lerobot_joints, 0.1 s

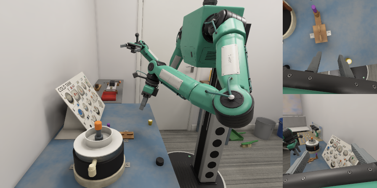R joints 8 27 12 124 -84 69 -52, 514 -223 432, 44 89 -8, 88 -42 21, 110. L joints 18 49 -46 133 -147 92 44, 418 224 161, 29 -3 -96, -27 -96 -5, 43. Torso joints 814. Base. Camera 466 941 471, -5 -95 -32, -100 4 4
{"right_j1.pos": 8.4, "right_j2.pos": 27.4, "right_j3.pos": 12.0, "right_j4.pos": 124.0, "right_j5.pos": -83.8, "right_j6.pos": 69.1, "right_j7.pos": -51.9, "right_grip.pos": 100, "left_j1.pos": 18.1, "left_j2.pos": 49.2, "left_j3.pos": -46.3, "left_j4.pos": 133.0, "left_j5.pos": -146.6, "left_j6.pos": 91.8, "left_j7.pos": 43.9, "left_grip.pos": 39, "t1.pos": 814.5, "forward.pos": 0.0, "left.pos": 0.0, "turn_left.pos": 0.0}

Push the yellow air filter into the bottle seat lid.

{"right_j1.pos": 8.4, "right_j2.pos": 27.4, "right_j3.pos": 12.0, "right_j4.pos": 124.0, "right_j5.pos": -83.8, "right_j6.pos": 69.1, "right_j7.pos": -51.9, "right_grip.pos": 100, "left_j1.pos": 14.5, "left_j2.pos": 47.2, "left_j3.pos": -51.9, "left_j4.pos": 134.2, "left_j5.pos": -152.3, "left_j6.pos": 88.2, "left_j7.pos": 41.3, "left_grip.pos": 39, "t1.pos": 814.5, "forward.pos": 0.1, "left.pos": 0.0, "turn_left.pos": 0.0}
